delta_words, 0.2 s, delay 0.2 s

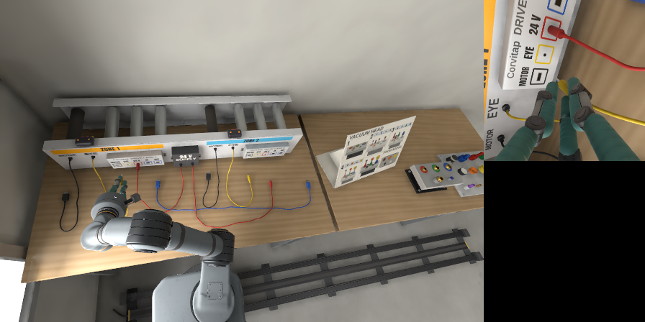R -338 933 346, -15 58 80, 90 41 -14, 15. Base. Camera 1004, 15 88 45, 99 -16 0

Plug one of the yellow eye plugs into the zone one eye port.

R right 16 up 4 away 33 tipaway 0 close 15 B500500500
